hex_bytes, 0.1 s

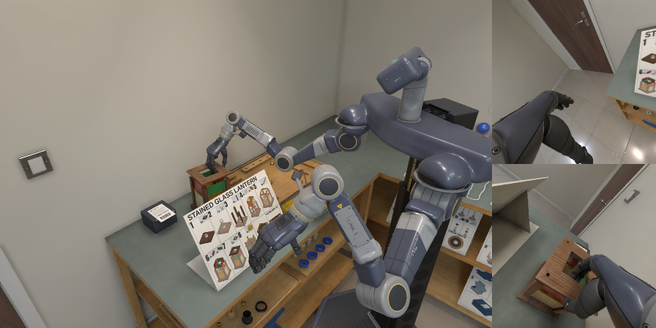R -161 742 1281, -1 100 -1, -81 -2 -59, 34, tips 15 21 124, 24 69 126, 6 70 125, -10 42 56, -22 41 51. L 48 600 582, 0 100 0, 97 0 26, 96, tips 15 12 123, 21 -106 124, 4 -106 125, -13 -107 122, -28 -104 102. Base. Camera 963, -2 49 87, 100 4 0

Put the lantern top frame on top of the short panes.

7FD80281A800800800CD5800800800800800800800800800800800800800800800800800800800800800000800800800800800800800800800800800800800800800800800800
